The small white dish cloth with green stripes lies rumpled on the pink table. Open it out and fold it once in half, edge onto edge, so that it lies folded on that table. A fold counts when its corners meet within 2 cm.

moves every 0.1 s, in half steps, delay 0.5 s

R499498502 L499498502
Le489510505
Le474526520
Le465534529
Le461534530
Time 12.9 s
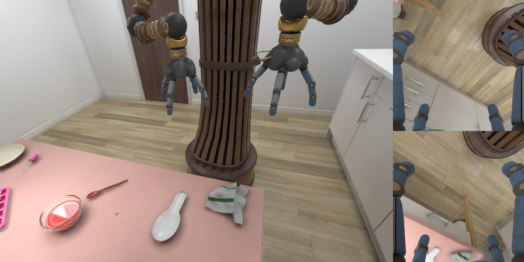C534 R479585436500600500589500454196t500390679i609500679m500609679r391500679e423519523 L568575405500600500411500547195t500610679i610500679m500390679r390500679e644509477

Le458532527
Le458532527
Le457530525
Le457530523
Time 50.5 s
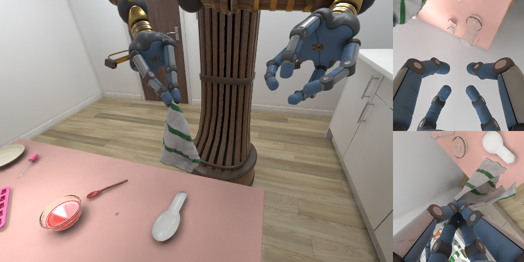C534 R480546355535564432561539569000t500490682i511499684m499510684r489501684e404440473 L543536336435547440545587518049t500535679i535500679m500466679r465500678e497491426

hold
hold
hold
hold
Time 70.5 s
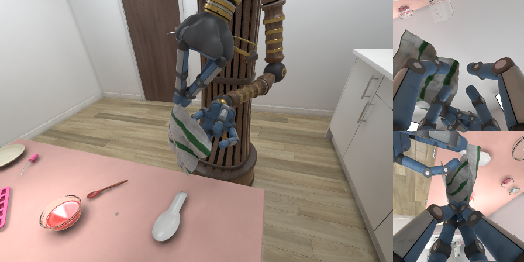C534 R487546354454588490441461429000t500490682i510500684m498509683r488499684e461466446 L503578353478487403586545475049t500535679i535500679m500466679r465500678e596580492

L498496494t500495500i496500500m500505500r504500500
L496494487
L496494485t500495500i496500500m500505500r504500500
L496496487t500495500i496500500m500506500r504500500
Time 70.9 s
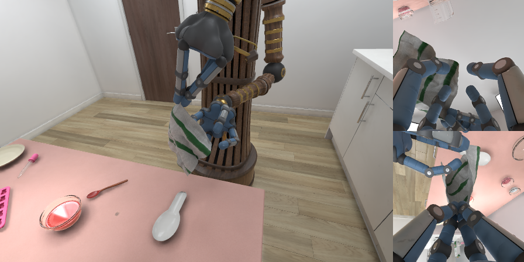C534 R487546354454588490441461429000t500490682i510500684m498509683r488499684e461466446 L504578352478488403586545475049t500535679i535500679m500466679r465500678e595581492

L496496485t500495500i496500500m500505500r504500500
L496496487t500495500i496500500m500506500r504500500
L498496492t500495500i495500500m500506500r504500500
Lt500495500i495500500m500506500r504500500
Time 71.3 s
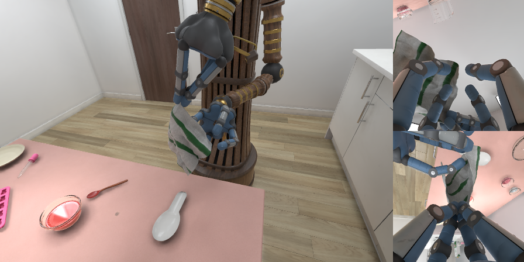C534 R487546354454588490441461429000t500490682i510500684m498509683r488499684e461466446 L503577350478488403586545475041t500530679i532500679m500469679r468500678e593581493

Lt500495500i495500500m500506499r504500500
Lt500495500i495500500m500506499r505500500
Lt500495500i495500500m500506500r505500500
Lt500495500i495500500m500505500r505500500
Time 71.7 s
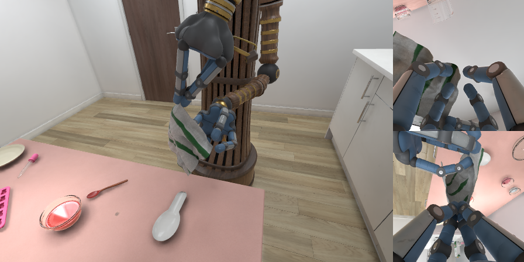C534 R487546354454588490441461429000t500490682i510500684m498509683r488499684e461466446 L502577346478488403586545475029t500524679i528500679m500475679r473500679e588582493

Lt500495500i495500500m500505500r505500500
Lt500495500i495500500m500506500r505500500
Lt500495500i494500500m500505500r505500500
Lt500495500i494500500m500506500r505500500
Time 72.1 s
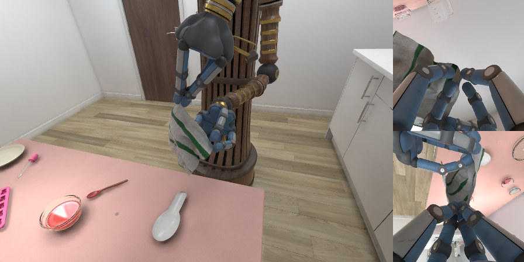C534 R487546354454588490441461429000t500490682i510500684m498509683r488499684e461466446 L502577346478488403586545475016t500518679i522500679m500482679r478500679e587582493

Lt500494500i494501500m500508501r506500500
Lt500493499i492501499m500508500r507499499
Lt500491499i490501498m500509498r508499498
Lt500494498i488501499r509499499
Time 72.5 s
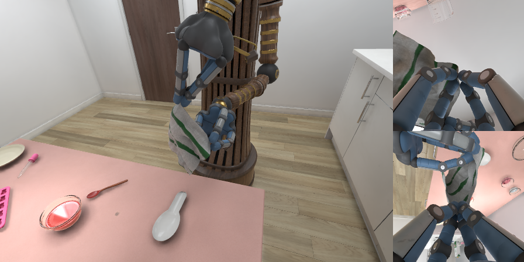C534 R487546354454588490441461429000t500490682i510500684m498509683r488499684e461466446 L502577346478488403586545475004t500512679i516500679m500488680r483500679e587582493

Lt500496497i487501498m499507498r510499500
Li490501496r511500498
Lt500490496i487501494m499511495r511500494
Lt500484493i480501489m500518490r517500488
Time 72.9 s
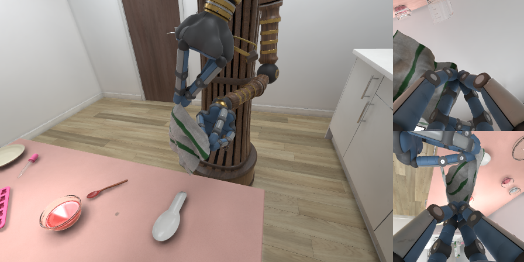C534 R487546354454588490441461429000t500490682i510500684m498509683r488499684e461466446 L502577346478488403586545475000t500510682i514499682m501490683r486501681e587582493

Lt500480490i473501485m500525486r523500484
Lt500479489i472501484m500527485r524500483
Lr524500484
hold
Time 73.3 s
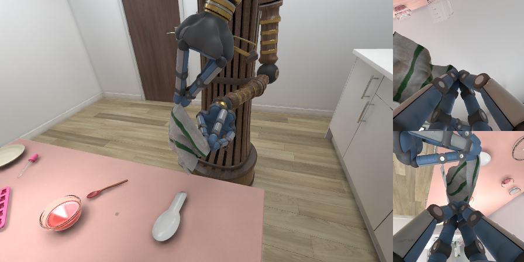C534 R487546354454588490441461429000t500490682i510500684m498509683r488499684e461466446 L502577346478488403586545475000t500511682i512499684m500491683r489500684e587582493

hold
hold
hold
hold
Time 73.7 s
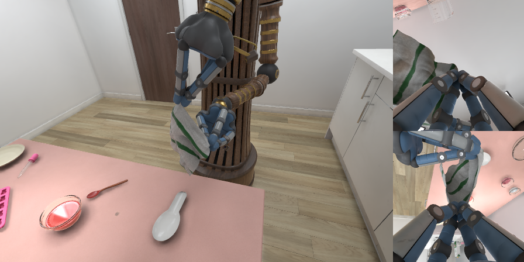C534 R487546354454588490441461429000t500490682i510500684m498509683r488499684e461466446 L502577346478488403586545475000t500509683i511500684m500492683r489501682e587582493

hold
hold
hold
hold
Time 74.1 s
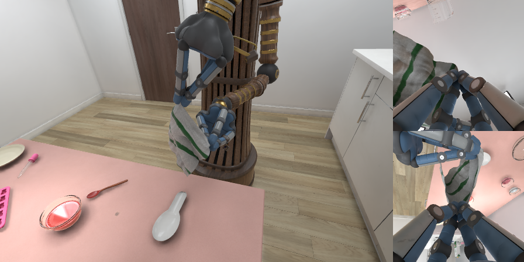C534 R487546354454588490441461429000t500490682i510500684m498509683r488499684e461466446 L502577346478488403586545475000t500509683i511500684m500492683r489500682e587582493

hold
hold
hold
hold
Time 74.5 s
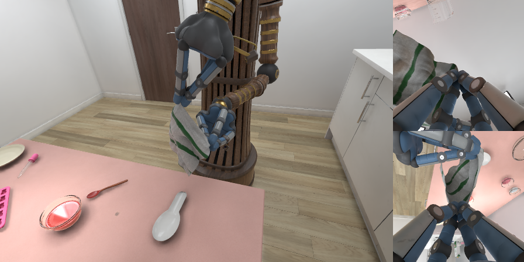C534 R487546354454588490441461429000t500490682i510500684m498509683r488499684e461466446 L502577346478488403586545475000t500509683i511500684m500492683r489500682e587582493

hold
hold
R499498504 L501498504499500498500
R500502508498496501500 L508498506500502492500
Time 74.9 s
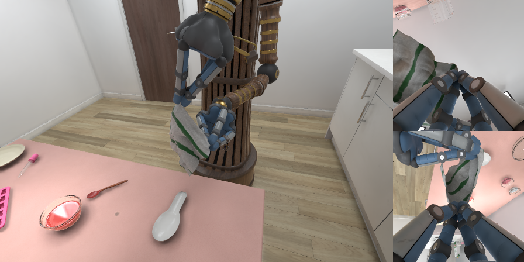C534 R487546354454588490441461429000t500490682i510500684m498509683r488499684e461466446 L502577346478488403586545475000t500509683i511500684m500492683r489500682e587582493

R503506512495488504500 L517496508502506485500
R504510513493482506500 L526496509504510478500
R507514517493478506500 L532496512502514472500i472500484
R509520523491470507500e464492506 L537496514503516468500e584480482
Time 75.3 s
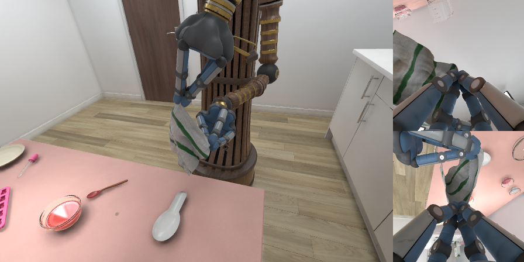C534 R487546354454588490441461429000t500490682i510500684m498509683r488499684e461466446 L502577346478488403586545475000t500509683i511500684m500492683r489500682e587582493

R512524526490464509500e460488507 L537496514505516465500e601470467
R512526528488464510500e462492507 L535496515504516463500e606460455
R512528526488464510500e467496507 L535496515504516463500e601454453
R511528524490462509500e471498506 L537494514504516463500r524499485e597448454
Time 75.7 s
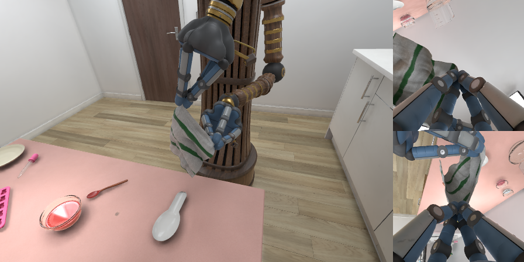C534 R488548356453586482449457425000t500490682i510500684m498509683r488499684e457465447 L506577347471493404590533471000t500509683i511500684m500492683r489501682e595581493

R511528524490462509500e473498506 L535494515504516463500e592440451
R512528526488464510500e477500507 L535492515504516463500e588434446
R513528525488464510500e481502505 L534492515504518463500e582430445
R513528523490464509500e483504505 L532494516504518463500e574426446
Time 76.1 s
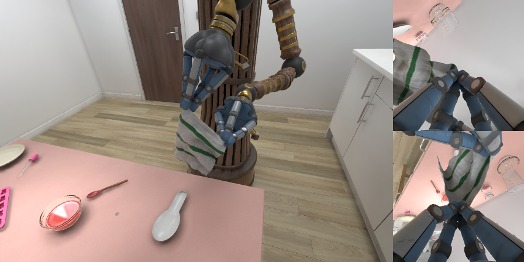C534 R491554360454581463474448419000t500490682i510500684m498509683r489500684e448462448 L514577350460505408591511461000t500510683i511500684m500492683r489501681e616574487

R512528521490464509500e483506505 L532492516506516463500e566424446
R512530521490464509500e485510504 L532492516506516463500e562418441
R513530523490466509500e487510504 L532492516504516463500e558414440
R512528521490466509500e488512503 L530492516504518463500e547418447
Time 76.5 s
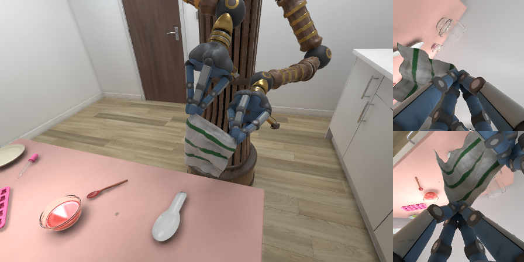C534 R494560364461573444501440420000t500490682i510500684m498510683r489500684e441461450 L522577353453520414586488450000t500510683i511501684m500492683r489501681e637562478

R514528519490466509500 L529490515506516463500e535430455
R514528519490468507500e475532507 L525490514506514469500e523444464
R512526520490470507500e463548510 L518494513504512476500e515458473
R509520516491474507500e468544511 L511496509501508481500e509472479
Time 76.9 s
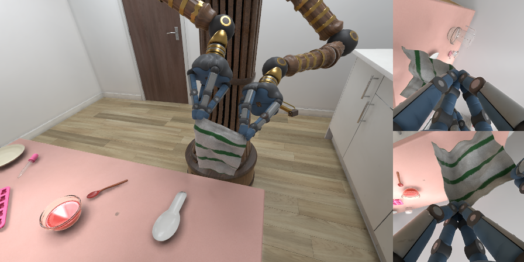C534 R498566367473566430526435429000t500490682i510499684m498510683r489500684e437462451 L529576357450536421572467439000t500510683i511501684m500493682r489501681e652546467

R505512511495482505500e476532509 L509496508502506487500e504482484
R504506507497490503500 L505496505502502493500e504488491
hold
hold
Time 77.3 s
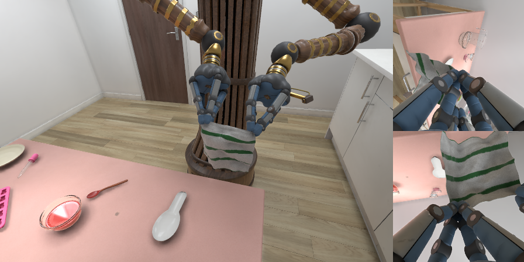C534 R501573371487559420547433442000t500490682i510499684m498510683r489500684e433465452 L535575360452551428555454430000t500510683i511501684m500493682r489501681e660531459

hold
hold
hold
hold
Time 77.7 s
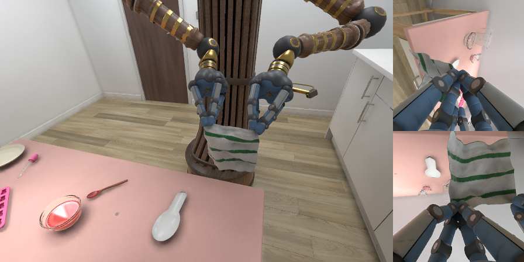C534 R503575372494556417555433451000t500490682i510499684m498510683r489500684e428472454 L537575361454556431549451428000t500510683i511501684m500493682r489501681e662527456

hold
hold
hold
hold
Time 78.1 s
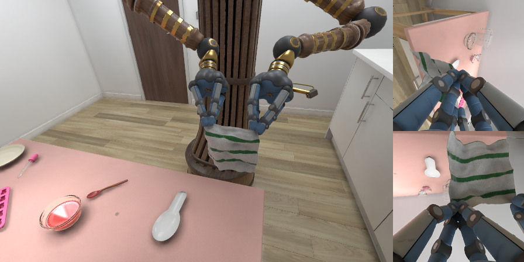C534 R503575372494556417555433451000t500490682i510499684m498510683r489500684e428472454 L537575361454556431549451428000t500510683i511501684m500493682r489501681e662526456

hold
hold
hold
hold
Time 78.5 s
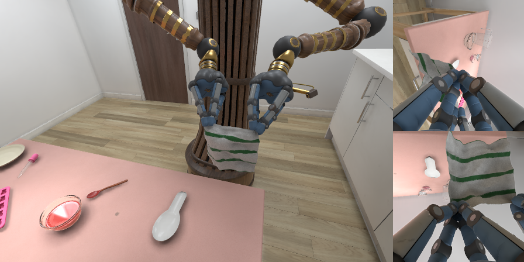C534 R503575372494556417555433451000t500490682i510499684m498510683r489500684e428472454 L537575361454556431549451428000t500510683i511501684m500493682r489501681e662527456

hold
R499518502 L499518504e490528515
R499540502 L501540502e479556535
R496560501e494574508 L499560498e468574549
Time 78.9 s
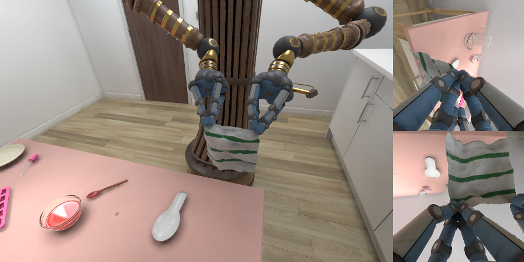C534 R503575372494556417555433451000t500490682i510499684m498510683r489500684e428472454 L537575361454556431549451428000t500510683i511501684m500493682r489501681e662527456

R493568491e489588513 L497570490e465566537
R487568475e502570508 L488566474e464544504
R482556457e513546502 L485556456e464526475
R479540441e511538503 L481540441e462514455
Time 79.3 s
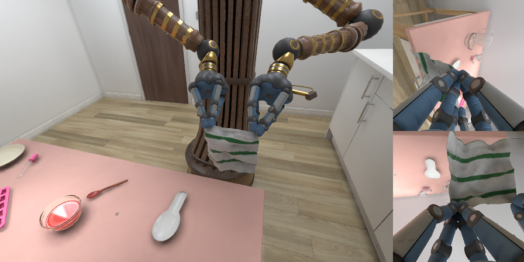C534 R503578372494556417555433451000t500490682i510499684m498510683r489500684e428473454 L537578361454556431549451428000t500510683i511501684m500493682r489501681e661529458

R476526432e501546510 L476524432e460504441
R473516429 L473514429e459498435
R471514429 L473514427e451510445
R473514427 L473514427e446520455
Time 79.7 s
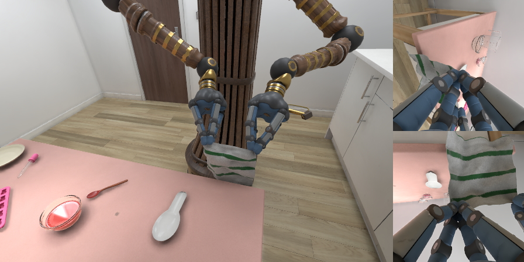C534 R501592368494556417555433451000t500490682i510499684m498510683r489500684e428488456 L536592356454556431549451428000t500510683i511501684m500493682r489501681e654542465

R473516429 L473514429e446510451
R476514430 L474514430e451496443
R477512434 L477514434e452490443
R481510447 L481510447e460494455
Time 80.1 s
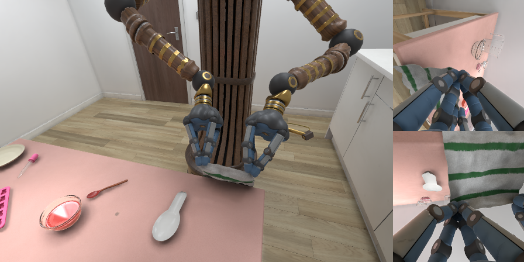C534 R496599352494556417555433451000t500490682i510499684m498510683r489500684e430496457 L531599340454556431549451428000t500510683i511501684m500493682r489501681e646543453

R485506463 L485504461e452528493
R492500479 L492500479e453546518
L497498497e471530515
R499496502
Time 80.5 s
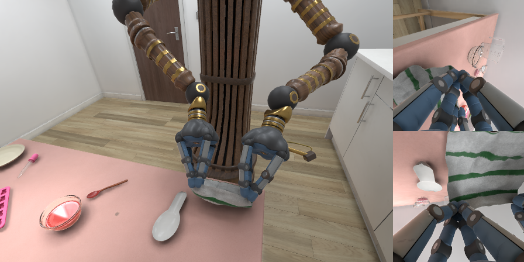C534 R491603336494556417555433451000t500490682i510499684m498510683r489500684e436500455 L525603324454556431549451428000t500510683i511501684m500493682r489501681e636545443

L499496502
hold
hold
hold
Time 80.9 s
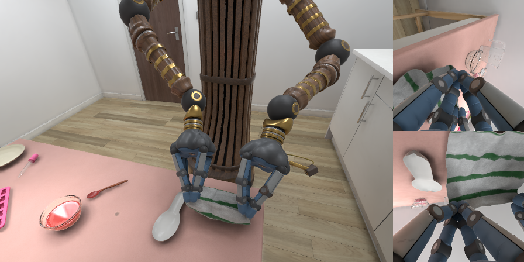C534 R488605328494556417555433451000t500490682i510499684m498510683r489500684e442503455 L523605317454556431549451428000t500510683i511501684m500493682r489501681e627549440

L499496502e490506501
Le488508501
hold
L499496502
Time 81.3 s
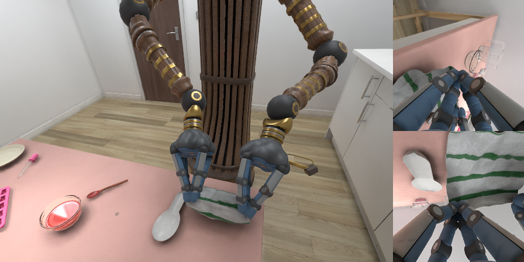C534 R488605328494556417555433451000t500490682i510499684m498510683r489500684e442503455 L523605317454556431549451428000t500510683i511501684m500493682r489501681e626550441

hold
R500500506 L500498506
R505504517 L505504517
R509510531 L508510529
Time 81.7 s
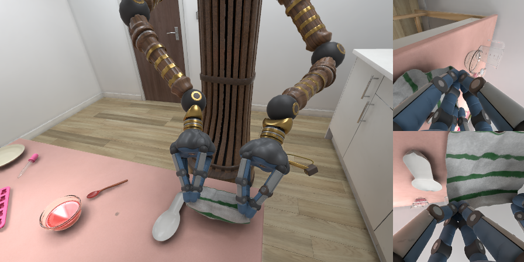C534 R488605328494556417555433451000t500490682i510499684m498510683r489500684e442503454 L522605317454556431549451428000t500510683i511501684m500493682r489501681e625552442

R511514538 L510514537
R512518540 L512516540
R513520540 L513518540e505518534
R511522538 L513524538e504518534
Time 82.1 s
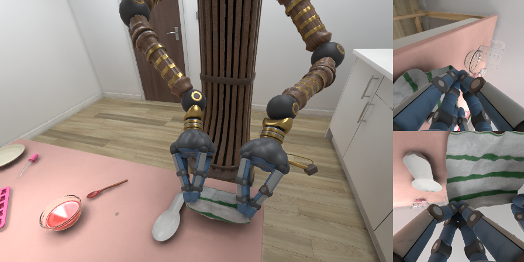C534 R488605329494556417555433451000t500490682i510499684m498510683r489500684e442503455 L523605317454556431549451428000t500510683i511501684m500493682r489501681e625552442

R510526537 L510528537e502514529
R510530535 L509528533e503512524
R508528527 L508528527e499510519
R504522520 L506524521e498508513
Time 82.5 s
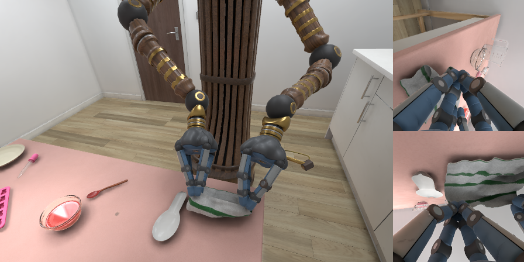C534 R491609337494556417555433451000t500490682i510499684m498510683r489500684e439505456 L525609325455556430549450428000t500510683i511501684m500493682r489501681e627555449

R503512512 L503512512e499504502
Le498500494
hold
R499496502
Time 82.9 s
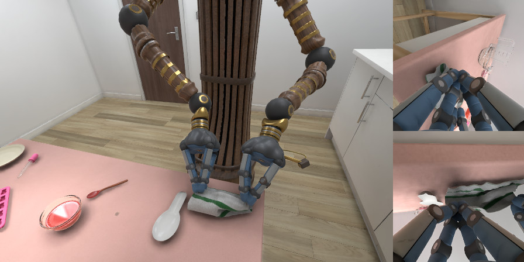C534 R493615344494556417555433451000t500490682i510499684m498510683r489500684e438509458 L528615332454556430549450428000t500510683i511501684m500493682r489501681e628559458

hold
hold
hold
R499496502 L501498504
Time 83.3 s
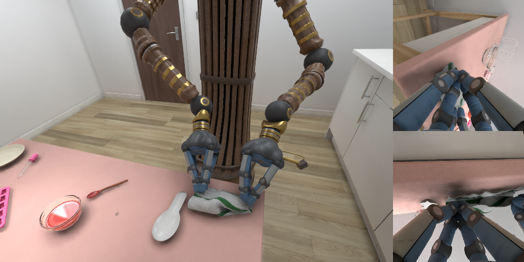C534 R494618345494556417555433451000t500490682i510499684m498510683r489500684e439512459 L528617333454556431549451428000t500510683i511501684m500493682r489501681e628561460

hold
hold
hold
Le492504500
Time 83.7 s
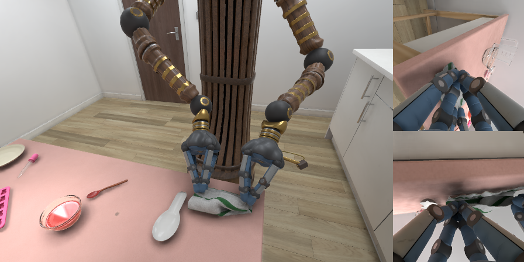C534 R494618345494556417555433451000t500490682i510499684m498510683r489500684e438512459 L528617333454556431549451428000t500510683i511501684m500493682r489501681e628561460

Le480514512
Le474522518
Le471524521
Le469524521
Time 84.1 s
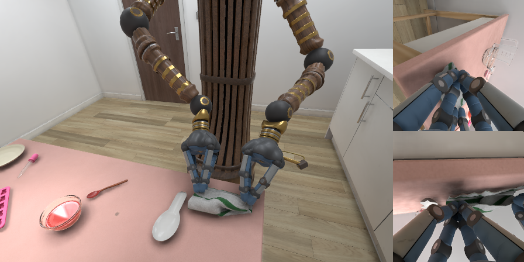C534 R494618345494556417555433451000t500490682i510499684m498510683r489500684e438512459 L528618334454556431549451428000t500510683i511501684m500493682r489501681e628561460

Le466524520
R499490498 L498490499e474516510
R497474488 L497474488e487502489
R495464481 L495464481e496492472
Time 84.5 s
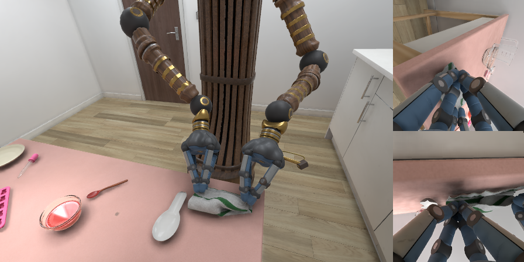C534 R494618345494556417555433451000t500490682i510499684m498510683r489500684e438512459 L529618333454556431549451428000t500510683i511501684m500493682r489501681e625563463

R493460477 L495460476e500486465
R492460473 L492460473e499484461
R491464469 L489462470e498482457
R488474466 L486472466e493482452
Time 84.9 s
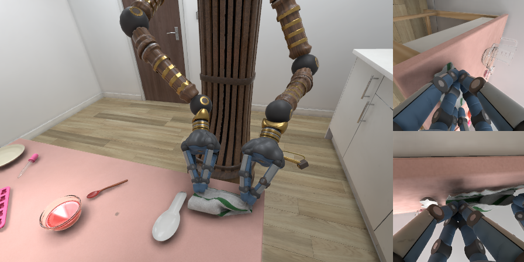C534 R494616345494556417555433451000t500490682i510499684m498510683r489500684e438511459 L528616333454556431549451428000t500510683i511501684m500493682r489501681e620568468

R485482461 L487482460e490480449
R485492461 L487492460e488480451
R486498465 L488498466e503468445
R489500476 L491500477e520456445
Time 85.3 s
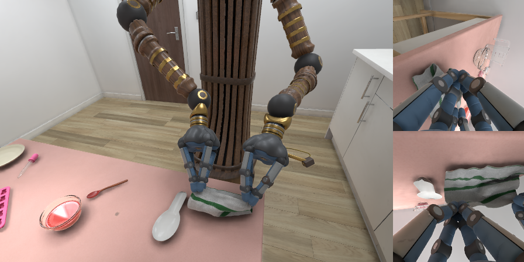C534 R492609339494556417555433451000t500490682i510499684m498510683r489500684e438506457 L527608327454556431549451428000t500510683i511501684m500493682r489501681e620566462

R495498491 L497496490
hold
R499496504
hold
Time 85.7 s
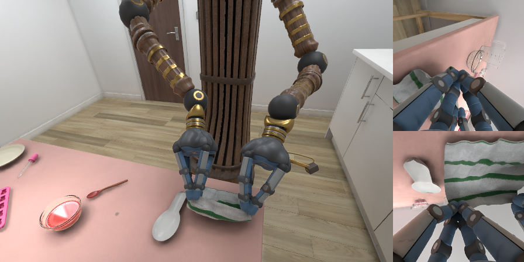C534 R489606329494556417555433451000t500490682i510499684m498510683r489500684e441504455 L524606318454556431549451428000t500510683i511501684m500493682r489501681e618562452

hold
hold
R501500502
hold
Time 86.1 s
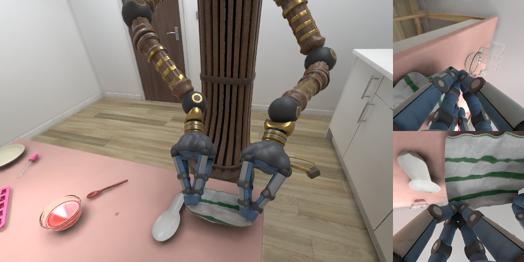C534 R489606327494556417555433451000t500490682i510499684m498510683r489500684e444505455 L523606315454556431549451428000t500510683i511501684m500493682r489501681e621556446

hold
hold
hold
R501482512 L500482508
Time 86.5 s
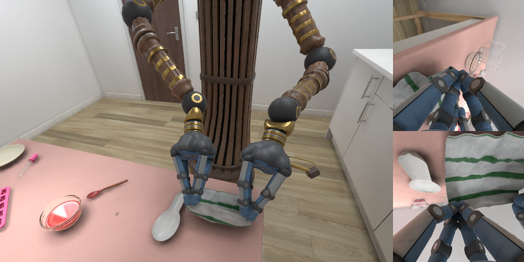C534 R488606327494556417555433451000t500490682i510499684m498510683r489500684e444505455 L523606315454556431549451428000t500510683i511501684m500493682r489501681e621556446

R504464520e482472497 L502464516
R506446527e474456495 L507448525
R507436533e468450497 L510438535
R510434543e468450497 L513434544
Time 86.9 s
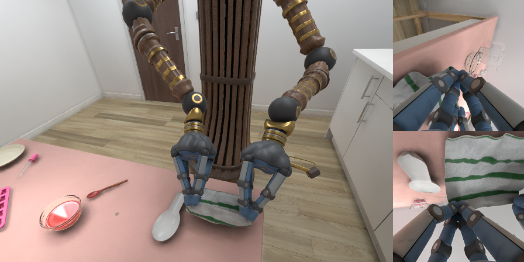C534 R489606327494556417555433451000t500490682i510499684m498510683r489500684e444505455 L523606315454556431549451428000t500510683i511501684m500493682r489501681e621556446

R513438552e465452502 L515436552
R518446562e470460502 L519446559
R519456567e471468506 L521456567
R523468574e480478504 L523468574
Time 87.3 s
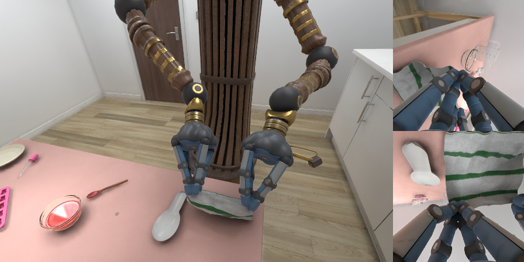C534 R490598331494556417555433451000t500490682i510499684m498510683r489500684e439499454 L525598319455556430549450428000t500510683i511501684m500493682r489501681e623556448

R526480578e485488504 L524480578
R527494580e487500506 L525494580
R524502578e493508504 L524504578
R523512574e499514502 L523512574
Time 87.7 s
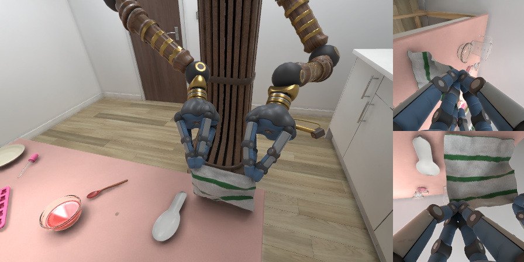C534 R493586342495556417555433451000t500490682i510499684m498510683r489500684e430488455 L528585330455556430549450428000t500510683i511501684m500493682r489501681e630557455

R521518567e499524504 L521518567
R517518553e501524504 L517518553
R513514540e504514501 L512514540
R506506521 L505508524
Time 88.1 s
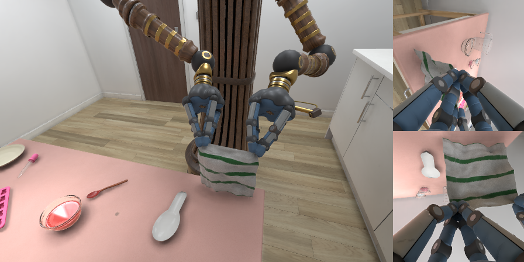C534 R499582359495556417555433451000t500490682i510499684m498510683r489500684e425484456 L534582347455555430549450429000t500510683i511501684m500493682r489501681e636560469

hold
hold
hold
hold
